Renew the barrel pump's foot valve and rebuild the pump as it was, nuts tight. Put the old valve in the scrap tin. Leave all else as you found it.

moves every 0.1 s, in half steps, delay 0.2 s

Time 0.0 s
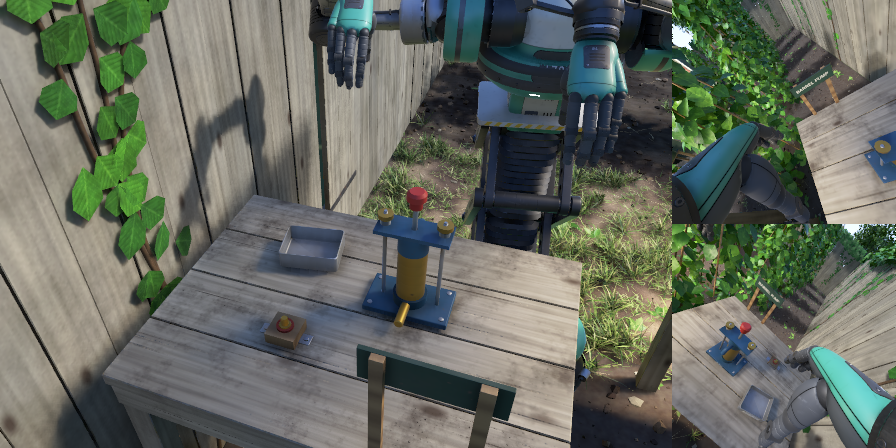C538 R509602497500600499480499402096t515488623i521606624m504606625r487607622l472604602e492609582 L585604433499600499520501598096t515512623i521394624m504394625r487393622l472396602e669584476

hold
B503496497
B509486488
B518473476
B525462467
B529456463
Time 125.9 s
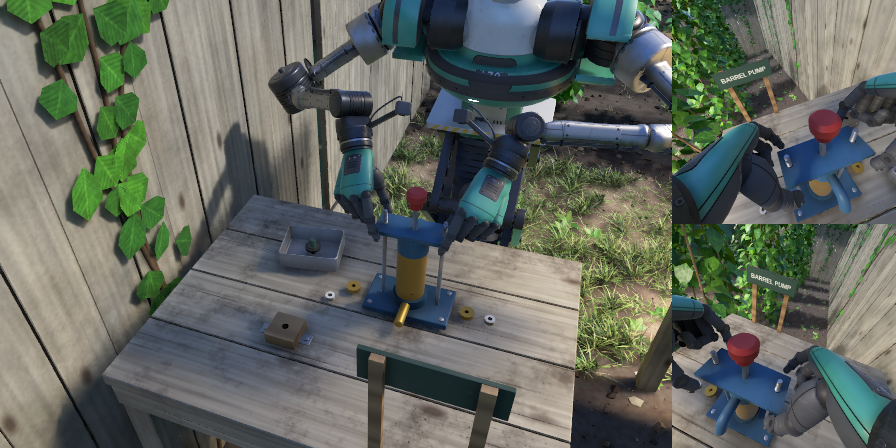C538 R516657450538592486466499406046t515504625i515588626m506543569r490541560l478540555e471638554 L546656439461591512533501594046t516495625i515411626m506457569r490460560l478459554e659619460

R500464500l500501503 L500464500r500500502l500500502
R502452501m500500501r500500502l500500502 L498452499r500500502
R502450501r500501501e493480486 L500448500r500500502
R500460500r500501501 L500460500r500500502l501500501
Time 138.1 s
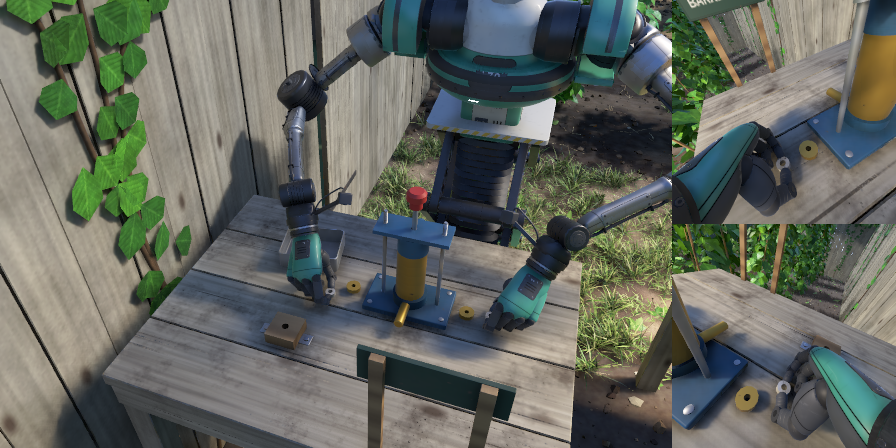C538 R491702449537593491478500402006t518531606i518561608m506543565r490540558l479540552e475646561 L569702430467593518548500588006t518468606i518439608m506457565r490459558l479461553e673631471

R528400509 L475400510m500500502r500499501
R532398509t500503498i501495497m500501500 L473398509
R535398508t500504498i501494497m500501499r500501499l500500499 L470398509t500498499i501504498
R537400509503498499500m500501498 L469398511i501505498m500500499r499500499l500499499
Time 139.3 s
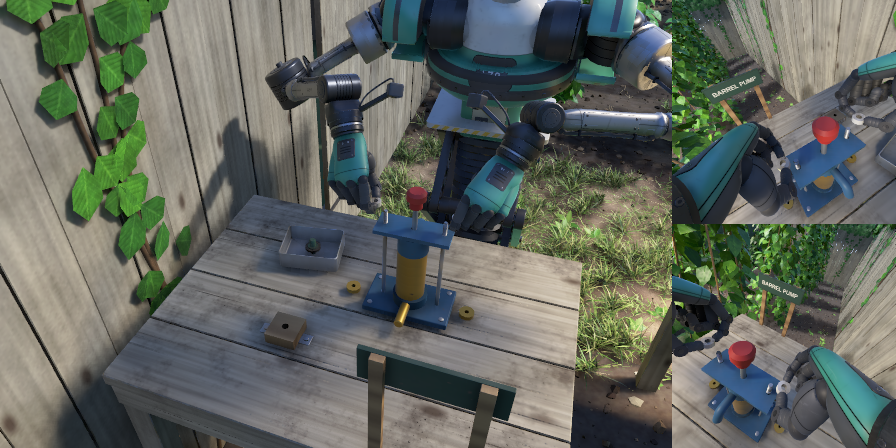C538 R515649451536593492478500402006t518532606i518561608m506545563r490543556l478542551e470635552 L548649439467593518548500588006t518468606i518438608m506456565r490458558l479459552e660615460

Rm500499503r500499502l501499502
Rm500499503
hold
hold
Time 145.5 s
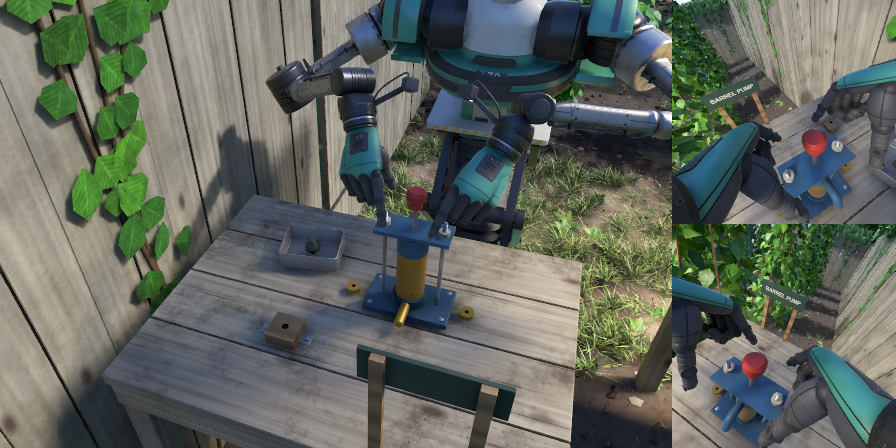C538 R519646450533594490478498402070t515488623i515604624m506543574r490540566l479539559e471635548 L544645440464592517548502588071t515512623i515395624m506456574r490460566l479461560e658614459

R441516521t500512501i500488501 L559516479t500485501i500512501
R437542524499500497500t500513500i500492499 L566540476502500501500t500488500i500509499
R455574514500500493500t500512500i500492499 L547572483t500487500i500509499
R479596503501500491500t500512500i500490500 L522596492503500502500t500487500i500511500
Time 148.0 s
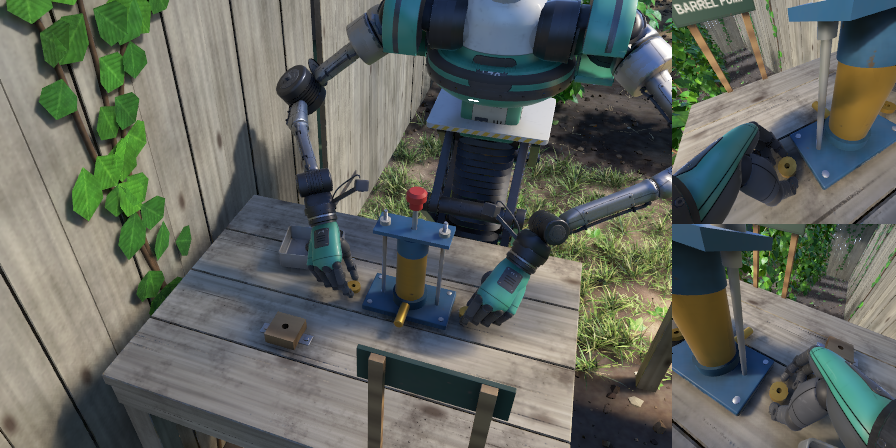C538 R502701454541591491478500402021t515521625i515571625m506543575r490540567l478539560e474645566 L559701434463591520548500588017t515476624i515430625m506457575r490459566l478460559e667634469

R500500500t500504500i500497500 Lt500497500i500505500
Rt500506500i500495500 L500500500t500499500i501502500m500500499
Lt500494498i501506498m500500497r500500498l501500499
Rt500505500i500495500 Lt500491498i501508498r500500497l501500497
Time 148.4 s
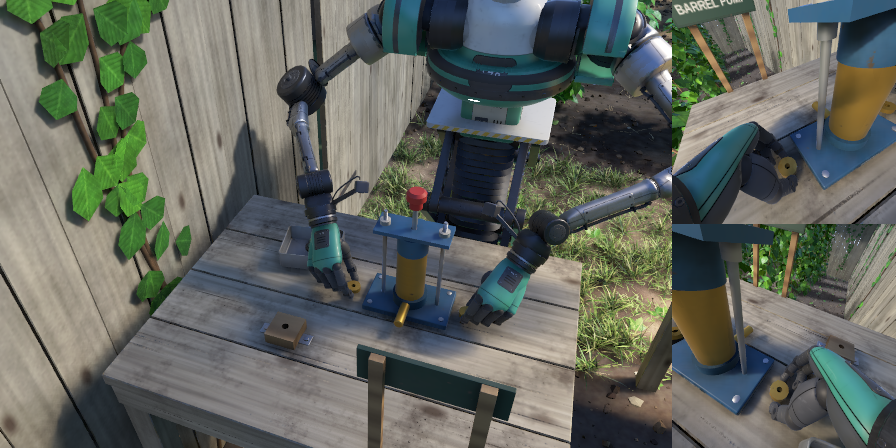C538 R502701454541591491478500402018t515523625i515570625m506543575r490540567l478539560e474645566 L559701434463591520548500588014t515474624i515433626m506457575r490459566l478460559e668634469

Rt500505500i500495500 Lm500500497
Rt500502499i500498499 Lt501491498i501508498m500500497r500500497
Rt500506498i500494498m500500498r500500498l501500498 Lm500500497r500500497l500500498
Rt500510497i501491497m500500497r500500497 Lm500500497l500500498
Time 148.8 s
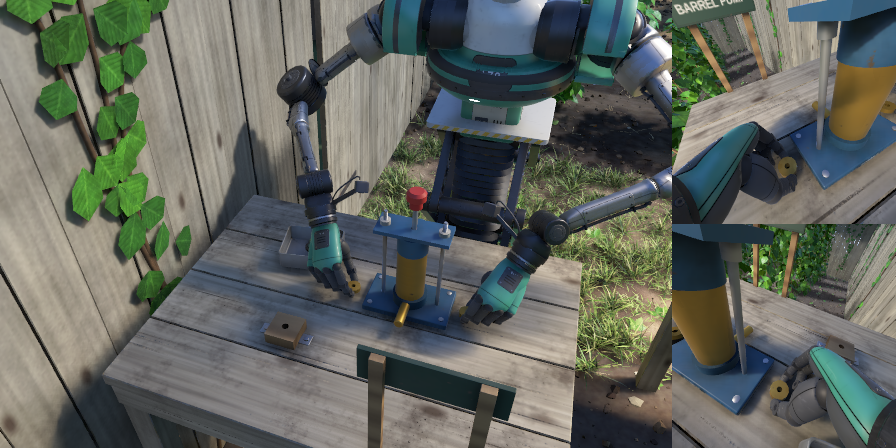C538 R502701454541591491478500402013t515527625i515567626m506543575r490540567l478539560e474645566 L559701434463591520548500588013t515473624i515434625m507456571r490460563l479460557e668635469

Rm500500497r500500497l501501497 Lm500500497r500500497l500499498
Rt501509498m500500497r500500497
Rm500500497r500500497l501500497 Lm500500497r500499497l500499498
Rm500500497r500500497l500500498
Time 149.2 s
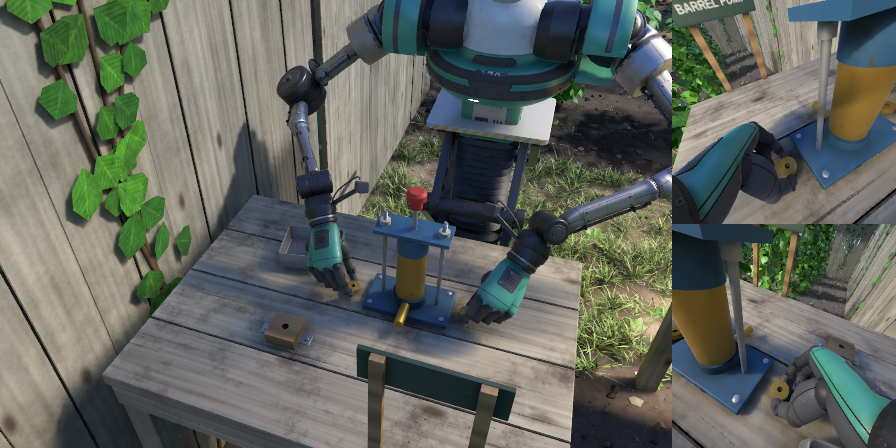C538 R502701454541591491478500402012t515528624i515566625m506544572r490540564l479540557e474645566 L559701434463591520548500588012t515473624i515434625m507456567r490460560l479460554e668635469

Rm500500497r500500497l500500498 Lm500500497r500499498l500499498
R500496500m500500497r500500497l500500498 L500496500
R500480500 L500480500m500499498r499499498
R500460500m500500497r500501497l500501498 L500460500
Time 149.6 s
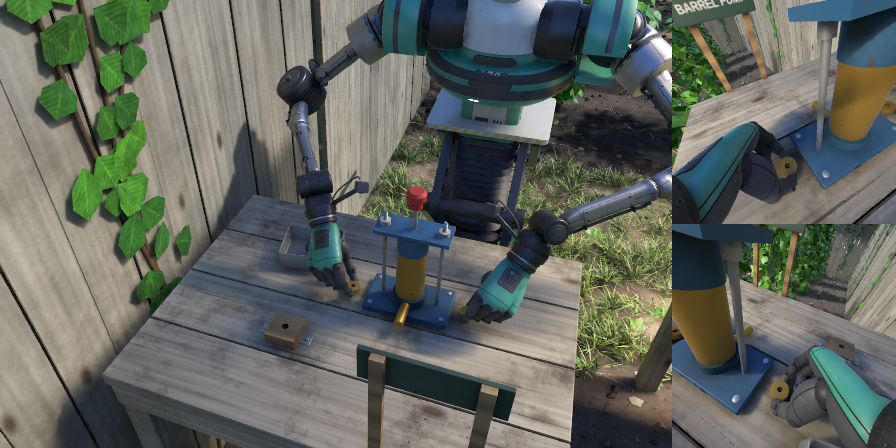C538 R502701454541591491478500402012t515527624i515566625m507544568r490540560l479540554e474645566 L559701434463591520548500588012t515473624i515434625m507456564r490459557l478459552e668635469

R502434501 L500434500e512468489
R504412500 L499414502e513460487
R506402499m500501498r500501499l500501499 L496402502e512460489
R507398500 L493396503e508460491
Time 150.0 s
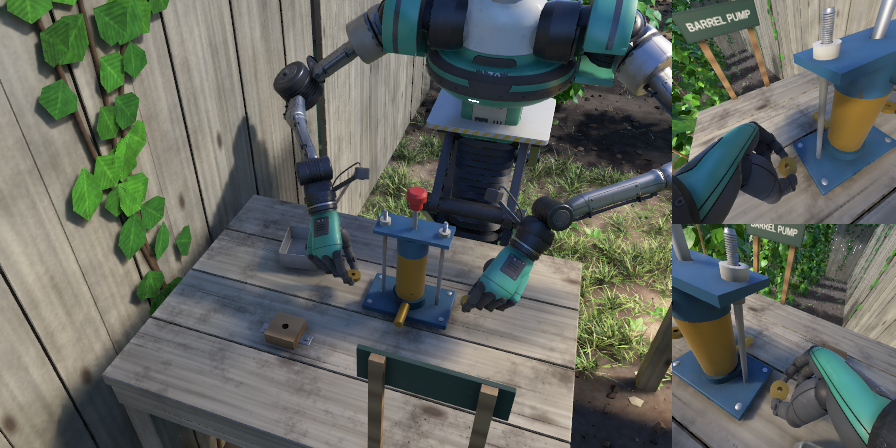C538 R502691455541591491478500402012t515527624i515566625m507544565r490541557l478541552e473643566 L559690434463591520547500588013t515473624i515434625m507455563r490458556l478458551e669631468

R509398501 L493398503e504462491
R510396499r499501499 L492398502e502462489
R512398500 L492400505
R514398497 L491398503
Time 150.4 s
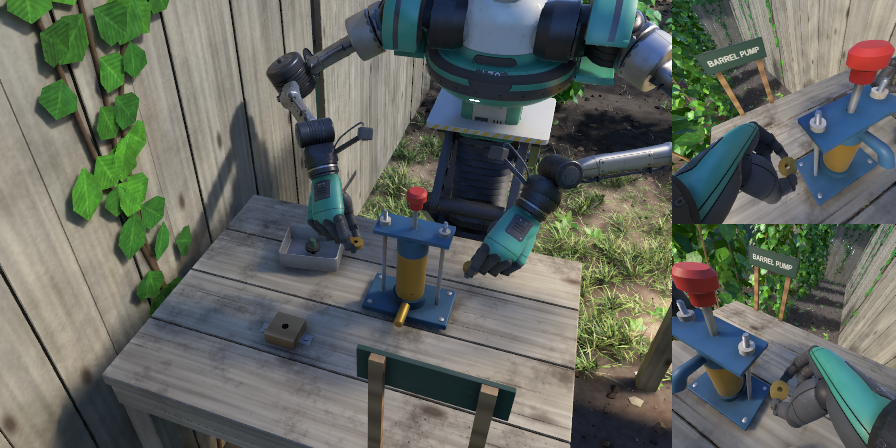C538 R504669455541591491478500402013t515527624i515566625m507545563r490542556l478541551e469636565 L558668434463591520547500588013t515473624i515434625m507455563r490458556l478458551e671622466

R523404494 L481404507
R534416491 L468416513
R543452485 L459450516
R547486483 L453484517
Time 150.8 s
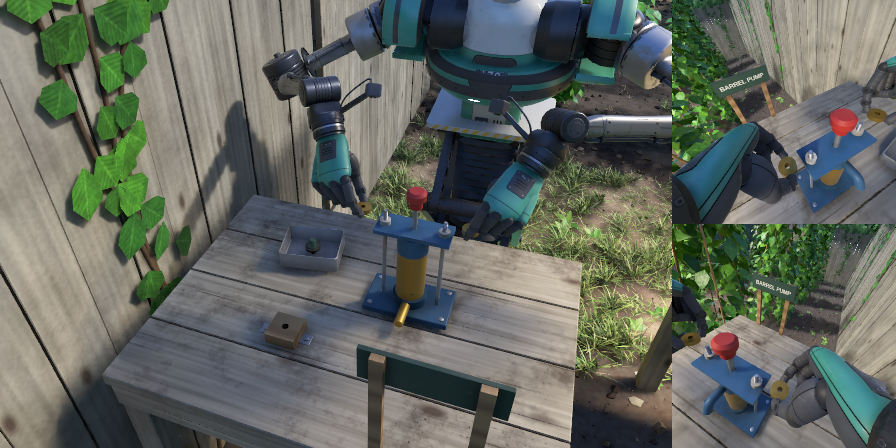C538 R508648454541591491478500402013t515527624i515566625m507545563r490542556l478542551e467632560 L555647436463591520548500588013t515473624i515434625m507455563r490458556l478458551e669615463

R538502486500500500500 L462502514
R524504492 L476504508
R512502496
hold
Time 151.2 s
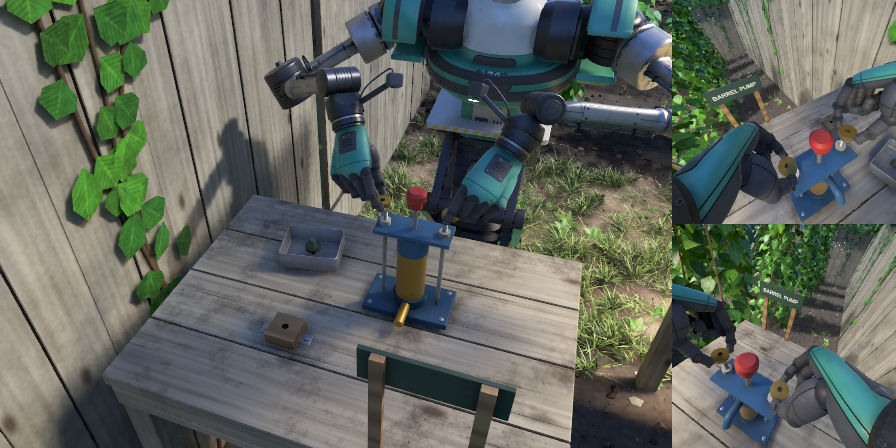C538 R517645450541591491478500402013t515527624i515566625m507545563r490542556l478542551e470634551 L546644439463591520548500588013t515473624i515434625m507455563r490458556l478458551e660614459

hold
hold
hold
R499506502 L499506502
R501514503499500497500 L498514503497500501500
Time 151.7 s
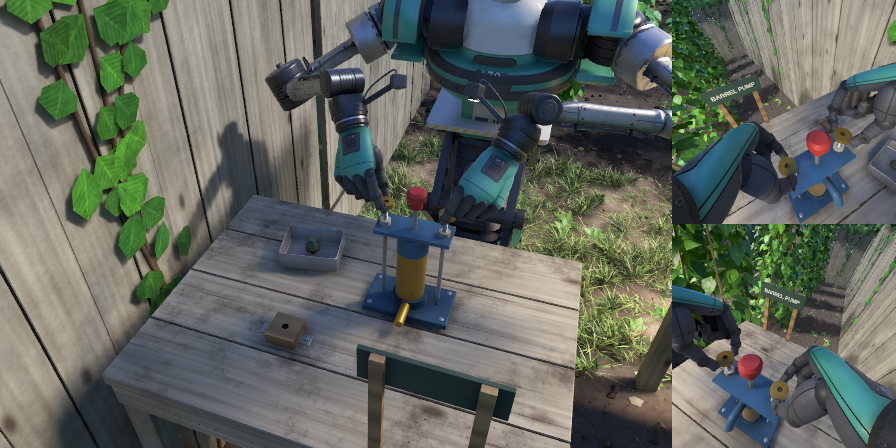C538 R517645450541591491478500402013t515527624i515566625m507545563r490542556l478542551e470634550 L546644439463591520548500588013t515473624i515434625m507455563r490458556l478458551e660614459

R501518503 L498516503
R500516500 L500516500
R500514500 L500516500
R500514500t501507499i501493499r500501500 L502514501t500494499i501506499r500499500
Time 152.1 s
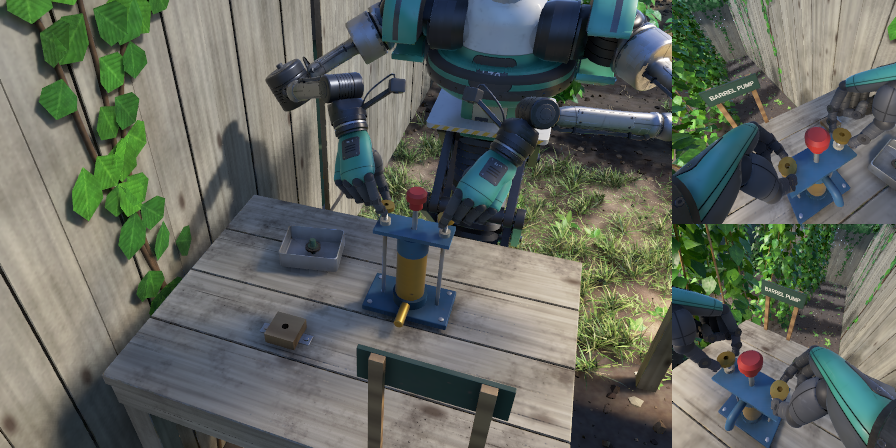C538 R517647450542590490478500402012t515528624i515566625m507545563r490542556l478542551e470635552 L545646440463591519548501588013t515473624i515434625m507455563r490458556l478458551e660615460

Rt500502500i500498500r500501500 Lt500498500i500502500
Rt500499500i500501500r500499500 L500500500t500501500i500499500r500501500
Rt500499500r500499500 Li500499500r500501500
Rt500498500i500502500 Lt500502500i500499500
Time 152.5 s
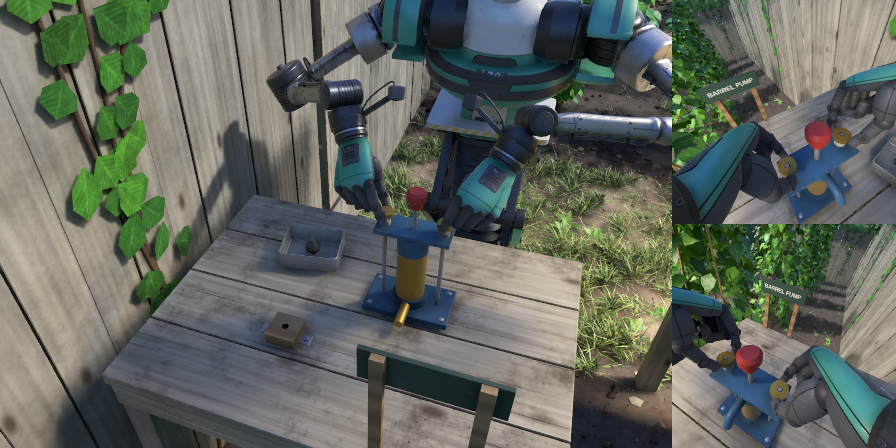C538 R517650450542590491478500402013t515527624i515566625m507545563r490543556l478542551e470636553 L545649439463591519548501588013t515473624i515433625m507455563r490457556l478458551e660616460

Rt500498500i500502500 Lt500503500i500498500
Rt500497500i500502500
Rm500499504r500499502l500499502 Li500498500m500501503r500500502l500501501
Ri500501500m500499506r500499506l500499503 Lm500501506l500502504
Rt500499500i500501500m500500506 Lt500501500i500499500m500500507r500501506l500501504
Ri500501500m500500506l501499505 Lm500500506r500501504
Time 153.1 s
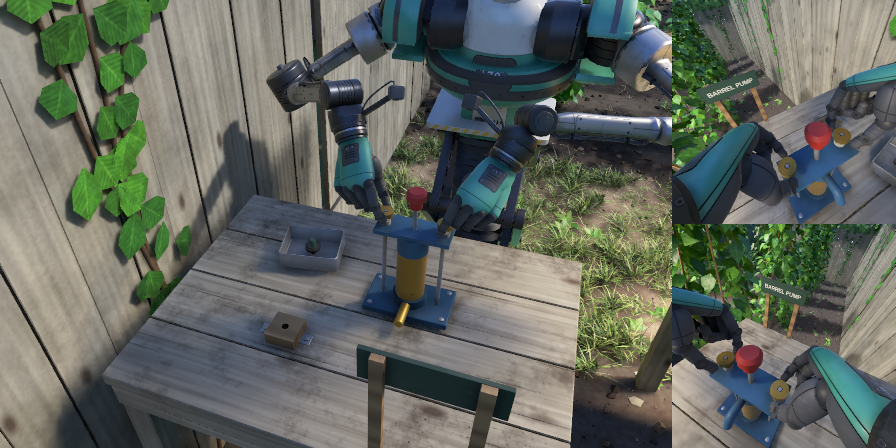C538 R517650450542590490478500402018t515523624i515570625m507544565r490541557l478541552e470636553 L545649439463591519548501588019t515477624i515430625m507456564r490459557l478459552e660616460

Rm500500505r500500502 Lm500500502l501502503
Rm500499503r500500502l501499504 Lm500500502r500500502l501502503
Rm500500502r500500502l500500502 Lm500500502r500500502l501501503
Rr500500502 Lr500500502
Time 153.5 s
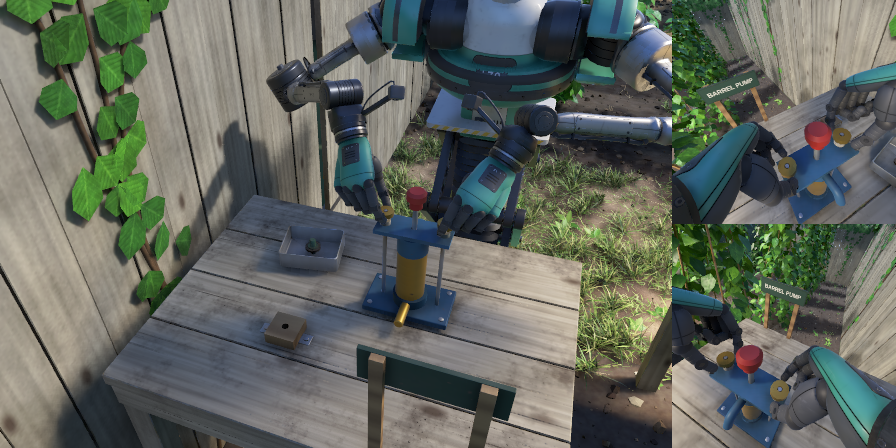C538 R517650450542590490478500402019t515523624i515571625m507543573r490541564l479539558e470636553 L545649439463591519548501588020t515477624i515429626m507456571r490460563l478462558e660616460

R501500498r500500502l500500501 L502500504m499500502r500500502
R496500483501500503500 L509500515m499500502r500500502
R498500470 L511500526503500499500l500500501
R520500473 L489502531m500500501
R540500486t501507499 L464502527i501507499
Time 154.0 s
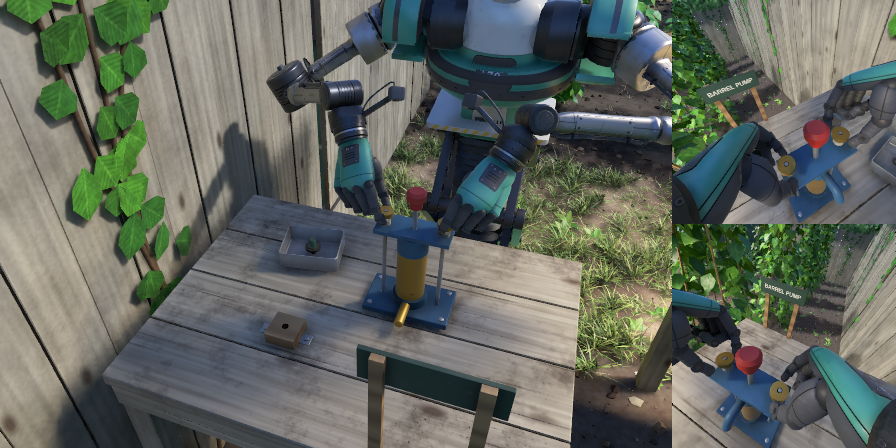C538 R517650449542590491478500402020t515522625i515571625m507543574r490541566l478539559e471636551 L546649441463591519548501588020t515477624i515427626m506457573r490460565l479461559e661616460

R541500522t503511499 L455502492i501511499
R522498555t502509499 L465500451
R488500552t501501500e475482553 L498500448i500501500
R457500529 L533498464i500499500
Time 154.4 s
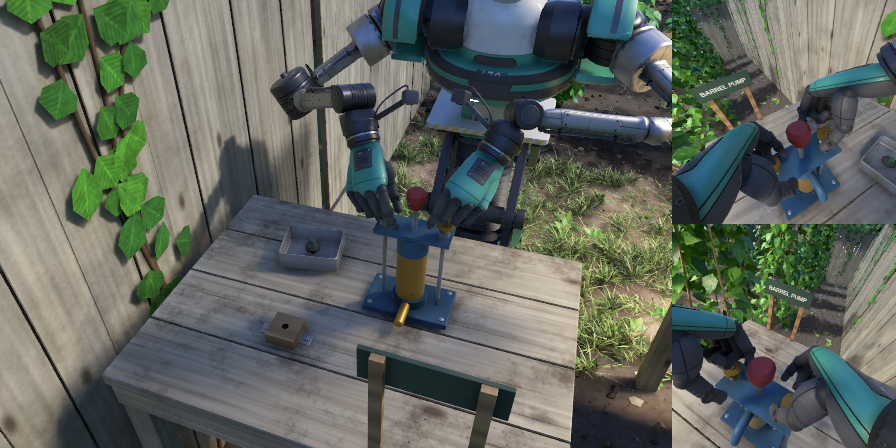C538 R524650449541591491478500402019t515523624i515571625m507543574r490541566l478539560e472637550 L540649442463591520548500588019t515478624i515430625m506457574r490460566l478461560e654617458

R441500517 L553500470
R437500509i499491499 L559498471t493496499
R455502478i500486498 L553496506t491489499
R478500443i500493499 L538500548t496491499
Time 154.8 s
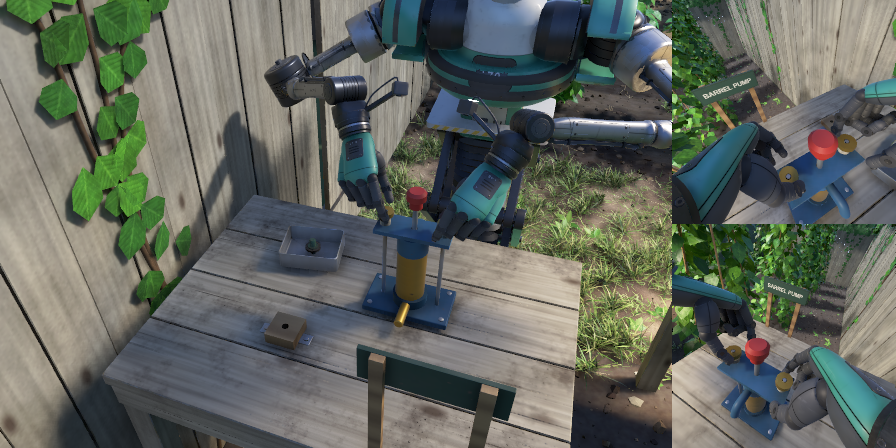C538 R517650455541591490478499402024t515523624i515582626m507544574r490541566l478539560e468634557 L544650436463591521548499588029t522487625i515429625m506457574r490460566l478461560e658617459

R515500448i500499500 L502502552t500498500
R543498471i500502501 L467502536e470498488
R555500485 L449500531t502501500
R563504495 L441500533t501501500
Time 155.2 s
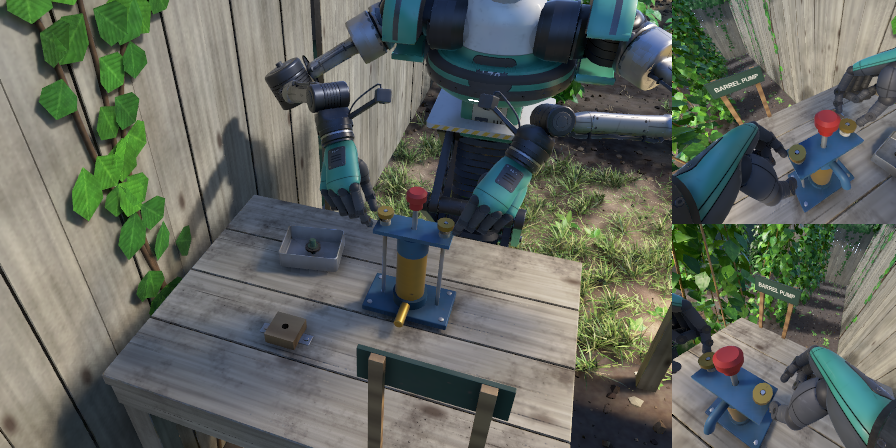C538 R512650447542591491478500402018t515523624i515569625m507544574r490541566l478539560e470635551 L551649441463591520547500588018t513476624i515429625m506457574r490460566l478461560e666616462

R555502526t514509501 L448502495i502511499
R530498553t510511500 L466500449
R490500548t502503500 L500500448i500501500
R455500528t498500500 L533498464
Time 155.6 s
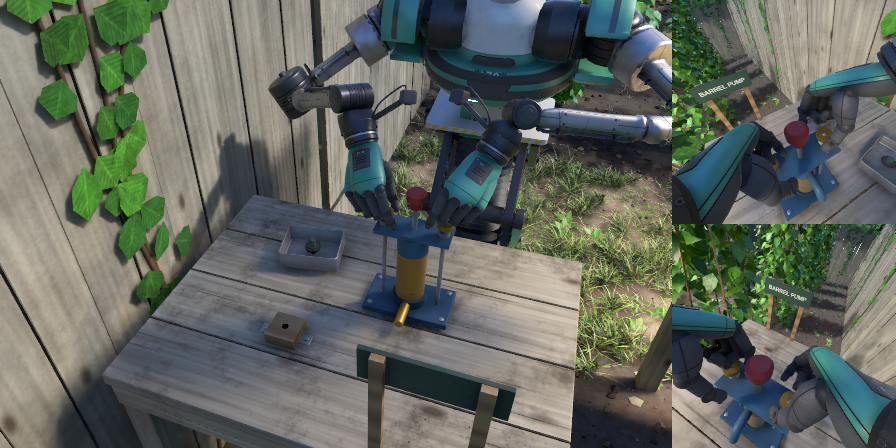C538 R523650448541591491478500402022t515520624i515571626m507544574r490541566l478539560e472637547 L540650444463591520548500588020t515477624i515428625m506457574r490460566l478461560e655616459

R441500517 L551500469
R434500510t498499500i499492499 L557498470t493495499i500499500
R453500477i499486498 L553498506t492488499
R479500444 L539498547
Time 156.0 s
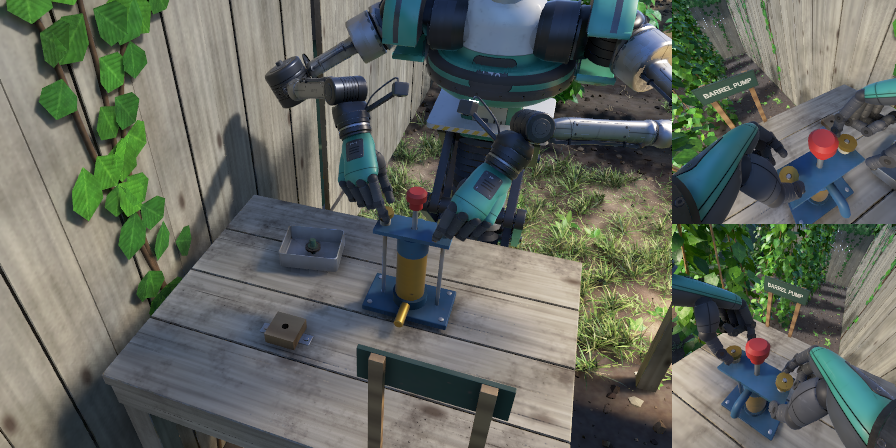C538 R517650455541591490478500402025t516523624i516582627m507544574r490541566l478539560e469635557 L544650436463591521548500588030t521488625i515429625m506457574r490460566l478461560e659616459

R515500448i500499500 L503500550t500498500
R545500472i500502501 L466500538t501501500
R556500486 L448500533
R563502495t509503500 L442502531t501501500i501506500
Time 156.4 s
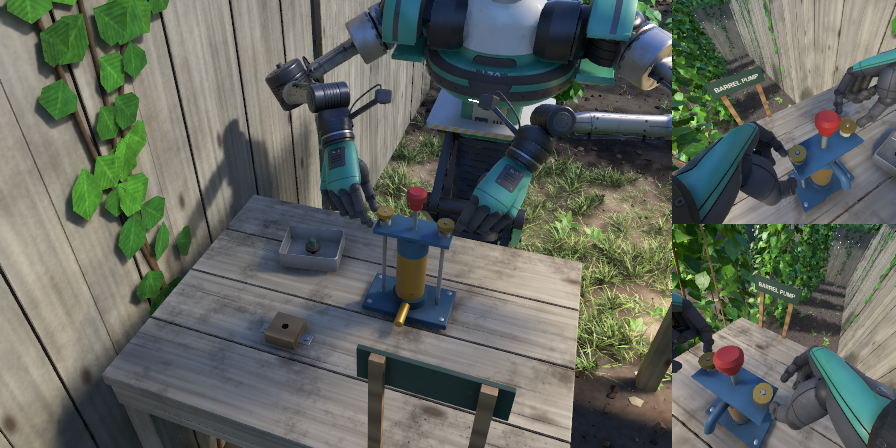C538 R512650447542591491478500402019t515522624i515569625m507544574r490541566l478539560e470636551 L551649441463591520547500588019t514476624i515428625m506457574r490460566l478461560e666616462

R553504525t514510501 L449502493i502511500
R527500553t509511500e483492541 L466500449
R489500550t501503500 L500500448i500501500
R455498528t498500500 L533498464
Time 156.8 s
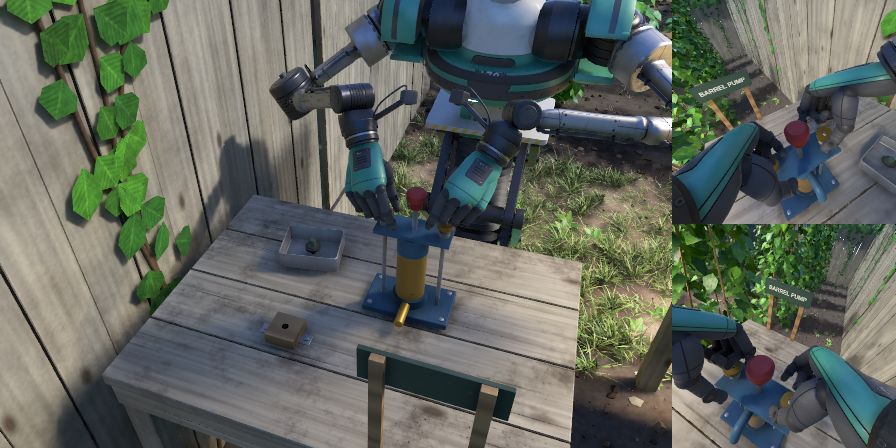C538 R523650448541591491478500402022t515520624i515571626m507544574r490541566l478539560e473638547 L540650444463591520548500588020t515477624i515428625m506457574r490460566l478461560e655617459

R441500517t497498500 L551498469i499499500
R435500508 L557498470t493495499
R453500477i499486498 L553498506t492488499
R477500444 L538500548t496491499
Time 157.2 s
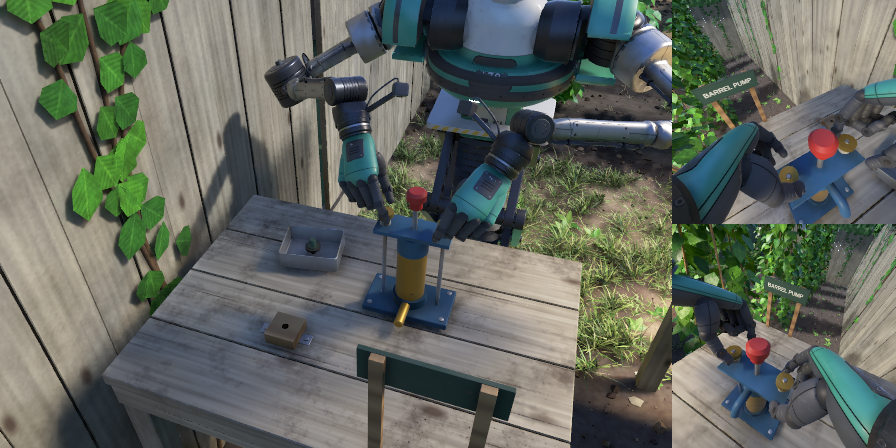C538 R517650455541591490478500402025t516523625i516582627m507544574r490541566l478539560e468634557 L544650436463591521548499588030t521488625i515429626m506457574r490460566l478461560e658617459

R514500449i500499500 L502500552t500498500
R545500472 L469500537t501501500
R557500485 L449500531
R563502495t508503500i500501500 L442502531t501501500i502506499e447500482
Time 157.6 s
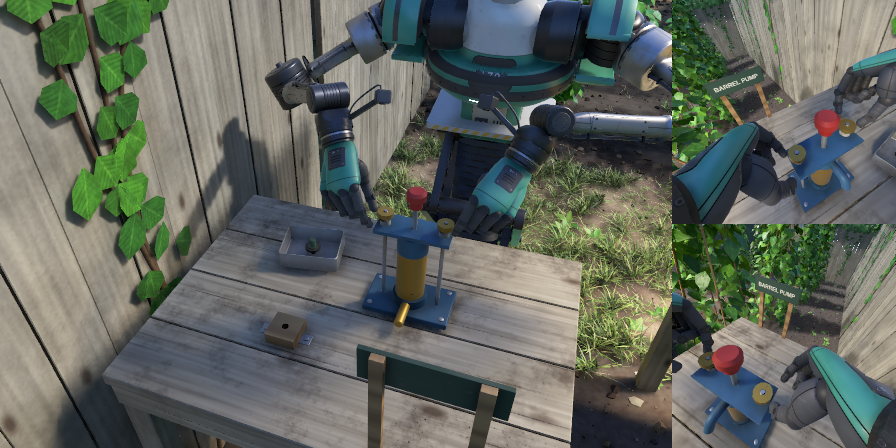C538 R512650447542591491478500402019t515522625i515570625m507544574r490541566l478539560e470635551 L551650441463591520547500588018t513476624i515429626m506457574r490460566l478461560e666616462

R551502524t513511500 L448502495i503511499
R527500553t508511499 L465500451i501505499
R489500550t501503500 L500500448i499501500
R455498528t498499500 L534498462i499499500
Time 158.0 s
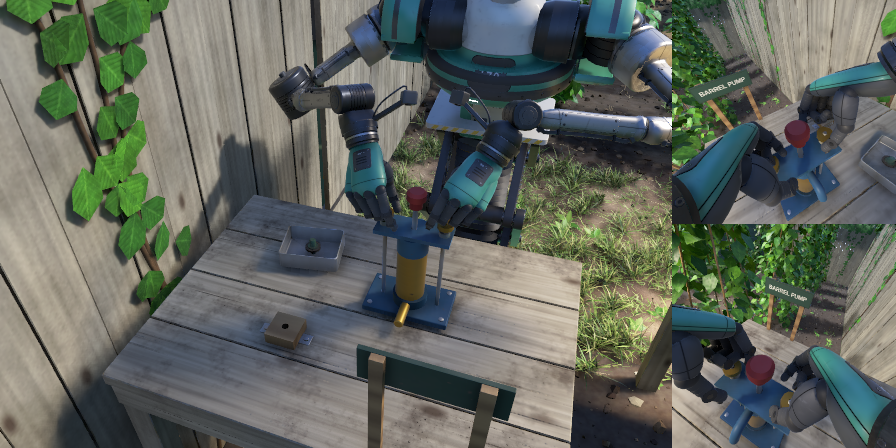C538 R523651448541591491478500402022t515520624i515571626m507544574r490541566l478539560e472637547 L540650444463591520548500588020t515477624i515429625m506457574r490460566l478461560e655617459

R441500517 L551498469
R435500508i499491499 L556498472t493495499
R453500477i499486498 L553498506t492488499
R478500445i500493499 L539500547t496491499
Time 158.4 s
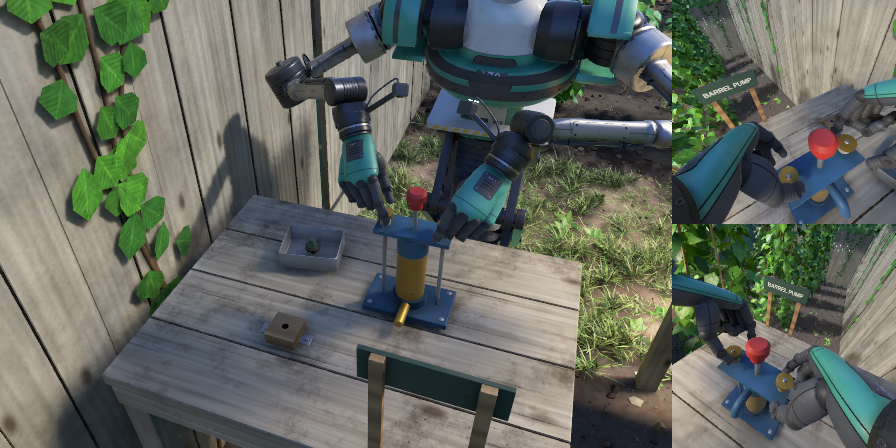C538 R517651455541591490478500402025t515523624i516582626m507544574r490541566l478539560e469635557 L544650436463591521548499588030t521488625i515429625m506457574r490460566l478461560e658616459

R514500449i500499500 L503500550t500498500
R545500472i500502500 L468500539t502501500
R557500485i500502500 L448500533
R561502494t508503501 L442502531
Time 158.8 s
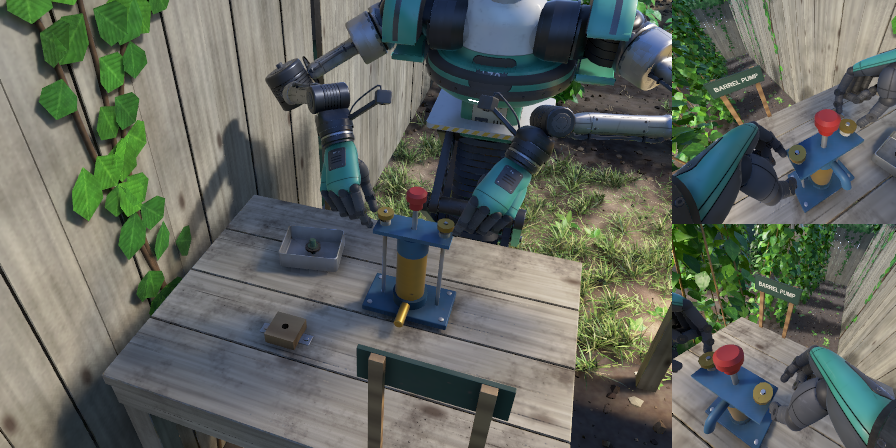C538 R512651447542591491478500402019t515522624i515569625m507544574r490541566l478539560e470636551 L551650441463591520547500588018t513476624i515429625m506457574r490460566l478461560e666616462

R551504524t513511501e500504504 L449502493i502511500
R527500553t509512500 L466500449
R489500550t502503500 L500500448i500501500
R457498529t498499500 L533498464
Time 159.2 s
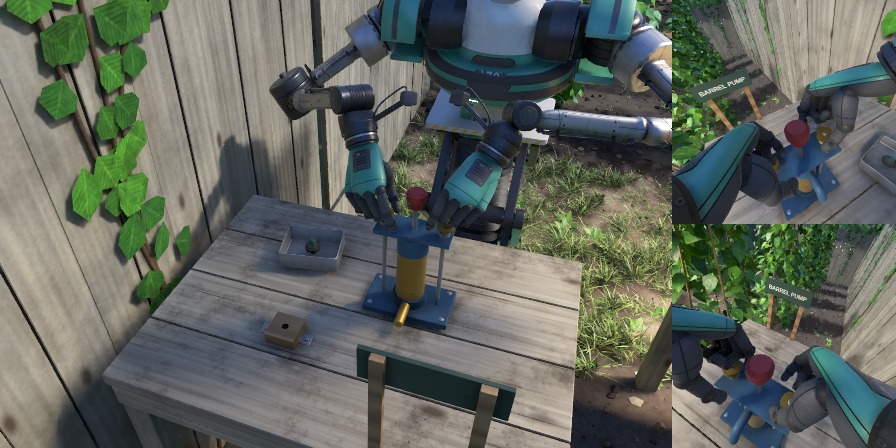C538 R523651448541591491478500402022t515520625i515571625m507544574r490541566l478539560e472637547 L540650444463591520548500588020t515477624i515428625m506457574r490460566l478461560e655617459

R441498517 L551498469
R437500516i499491500 L555498467t493495499
R461500513i499486499 L537498476t492488499
R486500503i500492499 L513500492t496490499
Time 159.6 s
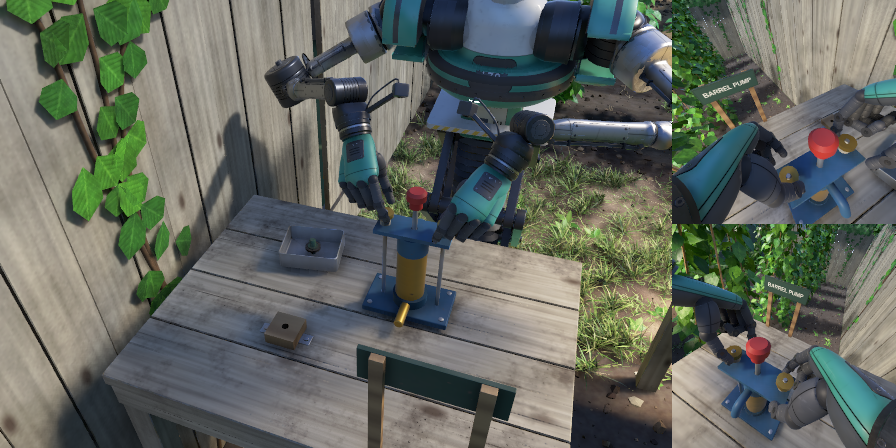C538 R517651455541591490478500402025t516523625i516582626m507544574r490541566l478539560e468634557 L544650436463591521548499588030t521488625i515429625m506457574r490460566l478461560e658617459

Ri500499500 L501500498t500498500
Ri500502500 Lt501501500
R499498494 L503498507
R493498467 L517500533t501501500
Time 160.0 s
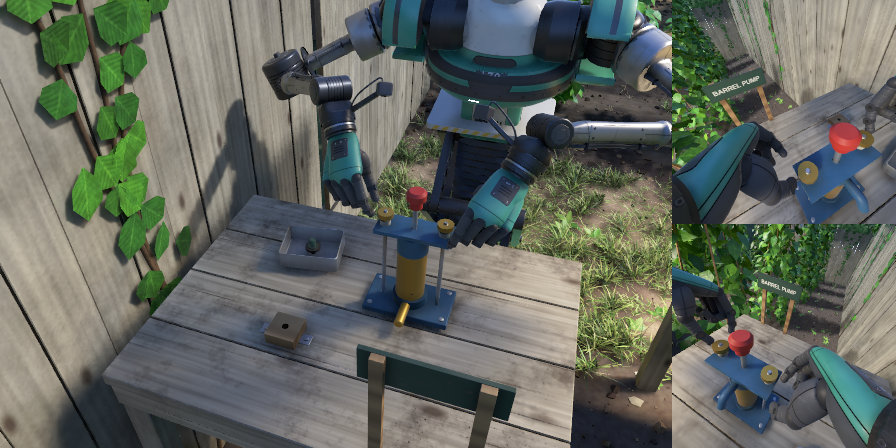C538 R512651456541591491478500402019t515522625i515569625m507544574r490541566l478539560e467632560 L549650432463591520548500588018t513476624i515429625m506457574r490460566l478461560e662616461

R491500440 L526500555
R517500449 L501500553
R545500472 L466500538
R556500486 L447500530
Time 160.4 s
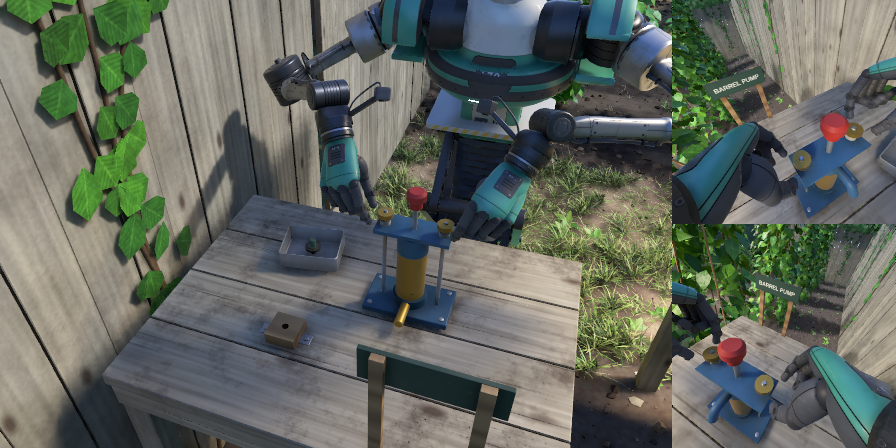C538 R511651449541591491478500402020t515522625i515571625m507544574r490541566l478539560e469635554 L552650439463591520548500588020t515477624i515429625m506457574r490460566l478461560e666616462

R563502495t508503500 L440502530
R551502524t514511500 L449502493i502511499e452498486
R527500553t509512499 L468500451i501505500
R491500551t502503500 L500500448i500501500
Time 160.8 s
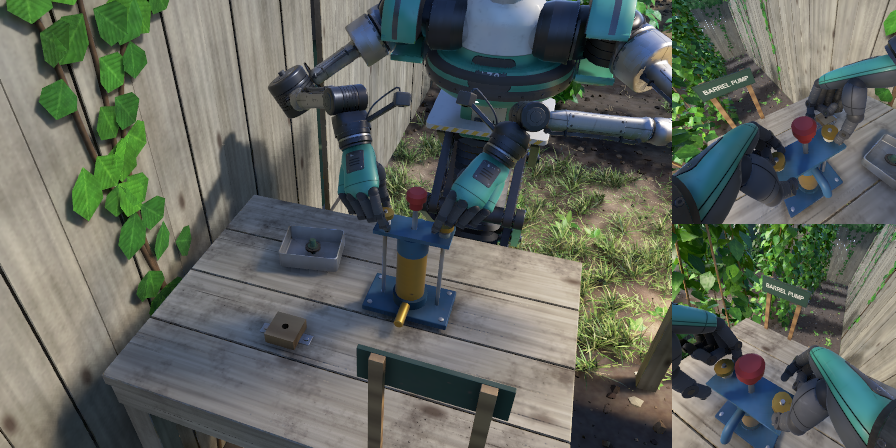C538 R520651446541591491478501402028t510514625i515571625m507544574r490541566l478539560e473637546 L542650445463591520548500588021t515477624i515425626m506457574r490460566l478461560e658618459

R457500529t498499500 L533500464
R441500517 L551498469
R434500510i499492499 L557498470t494495499
R452500478i499486499 L552498505t492489499
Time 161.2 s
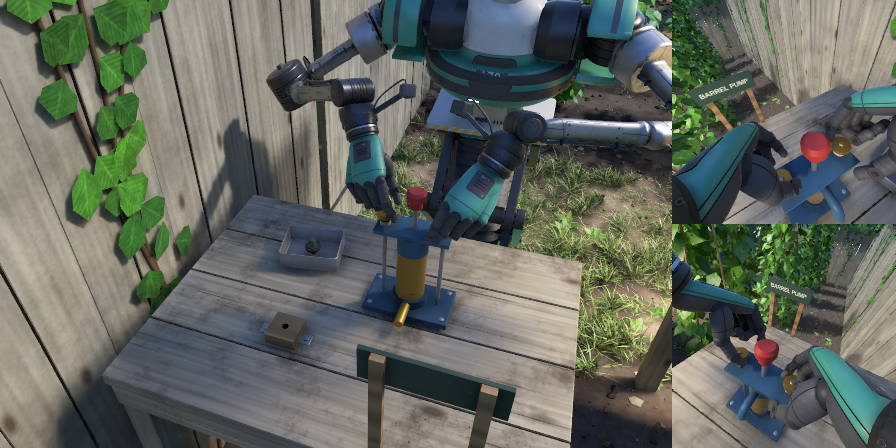C538 R521651454541590491479500402022t517524624i517579626m507544574r490541566l478539560e470636555 L542650437463591521548499588024t521482625i515429625m506457574r490460566l478461560e656617459

R478500443 L536498547t497492499
R515500448i500499500 L502500552t500498500
R545500472i500502500 L469500537t502501500
R556500486 L449500531
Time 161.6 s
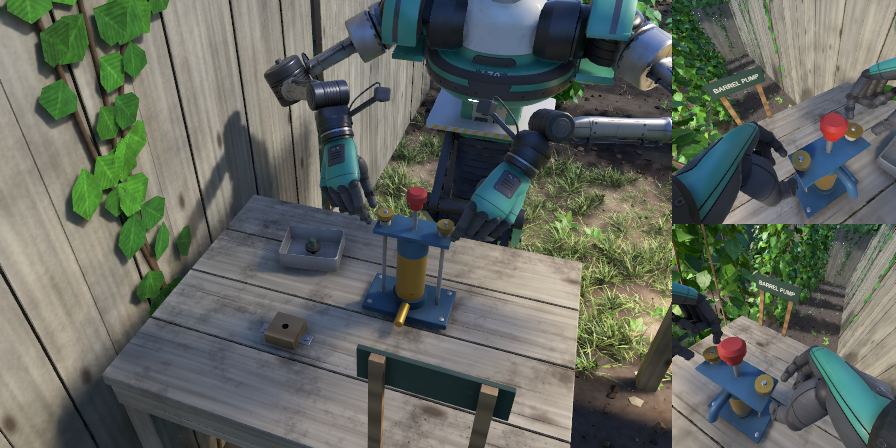C538 R511651450542591491478500402019t515522624i515570625m507544574r490541566l478539560e469635554 L551650439463591520548500588019t513477624i515429625m506457574r490460566l478461560e666616462

R563502495t508503501e513508473 L441502533
R553502525t513510501 L448502495i502511499
R527498553t508511500 L466500449i501505500
R489500550t501503500 L500500448i500501500
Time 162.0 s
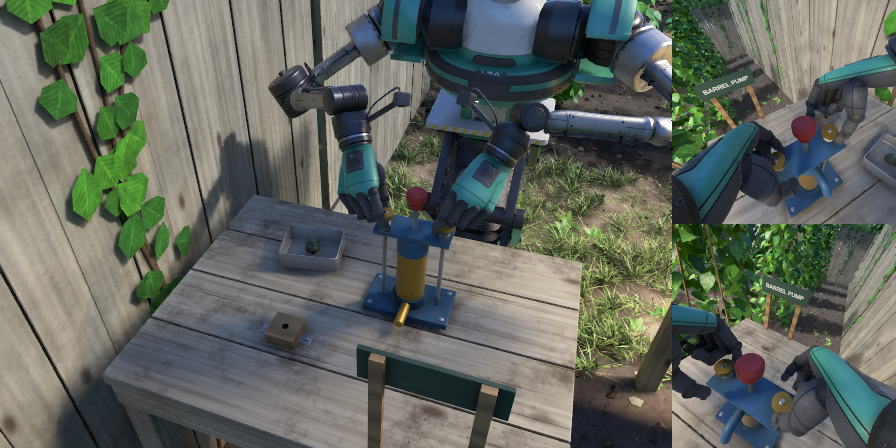C538 R520651446541591491478501402028t511515624i515571625m507544574r490541566l478539560e473637547 L542650446463591520548500588022t515478624i515425626m506457574r490460566l478461560e658618459

R455500528t498500500 L534498462
R441500517 L551498469
R434500510i499492499 L556498472t493495499
R453500477i500486499 L551498507t492488499
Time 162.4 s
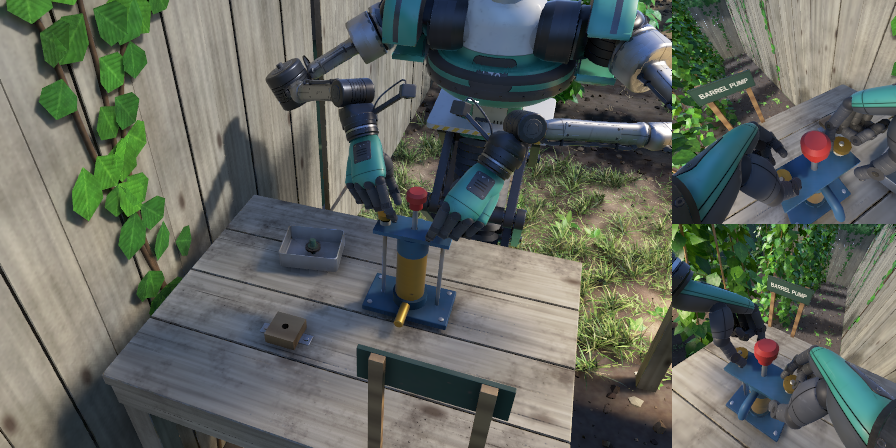C538 R521651454542590490479500402022t516524624i516579626m507544574r490541566l478539560e469635555 L542651437463591521548499588024t521482625i515429625m506457574r490460566l478461560e656617459

R478500443 L538500548
R515500448i500499500 L503500550t500498500
R545500472 L467500536t502501500
R556500486 L449500531
